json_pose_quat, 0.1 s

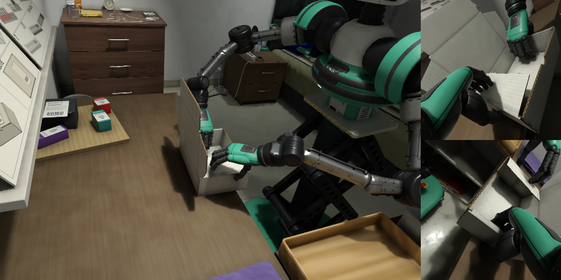R 479 -128 780, 4 -9 -100, 0 100 -9, 31, tips 15 24 124, 21 70 126, 4 69 125, -12 70 121, -28 72 109. L 483 98 842, 24 -24 -94, -67 67 -34, 58, tips 15 -10 125, 21 -84 126, 4 -83 125, -12 -83 122, -27 -85 109. Base. Camera 822 692 1402, -34 -75 -56, -93 34 11
{"right": {"position": [0.479, -0.128, 0.780], "rotation": [0.021, 0.001, 0.999, -0.043], "gripper": 0.031, "thumb": [0.015, 0.024, 0.124], "index": [0.021, 0.070, 0.126], "middle": [0.004, 0.069, 0.125], "ring": [-0.012, 0.070, 0.121], "little": [-0.028, 0.072, 0.109]}, "left": {"position": [0.483, 0.098, 0.842], "rotation": [0.068, -0.377, 0.910, -0.157], "gripper": 0.058, "thumb": [0.015, -0.010, 0.125], "index": [0.021, -0.084, 0.126], "middle": [0.004, -0.083, 0.125], "ring": [-0.012, -0.083, 0.122], "little": [-0.027, -0.085, 0.109]}, "base": [0.000, 0.000, 0.000]}

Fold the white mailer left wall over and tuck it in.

{"right": {"position": [0.478, -0.129, 0.772], "rotation": [0.019, 0.000, 0.999, -0.050], "gripper": 0.036, "index": [0.021, 0.082, 0.127], "middle": [0.004, 0.070, 0.125], "ring": [-0.012, 0.069, 0.121]}, "left": {"position": [0.490, 0.094, 0.840], "rotation": [0.043, -0.251, 0.952, -0.167], "index": [0.022, -0.082, 0.125], "middle": [0.004, -0.083, 0.126], "ring": [-0.012, -0.084, 0.122]}}
